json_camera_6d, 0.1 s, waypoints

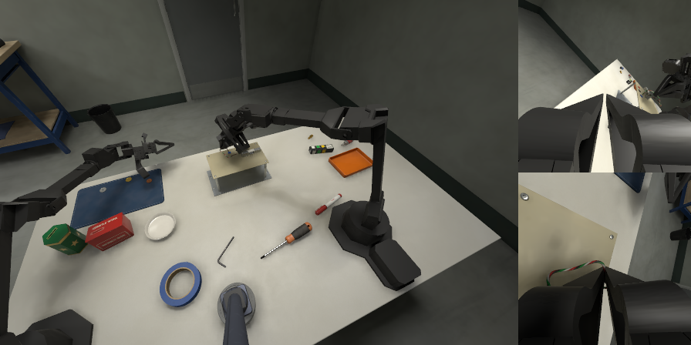R -138 -97 761, -47 42 78, -60 -80 6, 0. L -359 -110 812, 85 -20 48, 50 2 -87, 3. Camera 664, 0 -64 -77
{"right": {"position": [-0.138, -0.097, 0.761], "rotation": [-0.647, 0.436, -0.626, -0.599, -0.799, 0.063], "gripper": 0.000}, "left": {"position": [-0.359, -0.110, 0.812], "rotation": [-0.163, -0.979, -0.121, 0.496, 0.024, -0.868], "gripper": 0.003}}

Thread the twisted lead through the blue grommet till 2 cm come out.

{"right": {"position": [-0.138, -0.096, 0.762], "rotation": [-0.649, 0.435, -0.624, -0.600, -0.797, 0.067], "gripper": 0.000}, "left": {"position": [-0.359, -0.111, 0.811], "rotation": [-0.165, -0.979, -0.120, 0.498, 0.023, -0.867], "gripper": 0.003}}
